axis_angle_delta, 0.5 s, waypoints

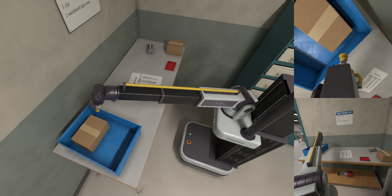R 908 407 190, 28 9 -95, 78 -60 17, 40. Camera 446 760 943, 21 -58 -79, -94 -34 0

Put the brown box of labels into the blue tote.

position: -5.2 -19.8 0.4; rotation: 0.37 -0.49 -0.79 13.1
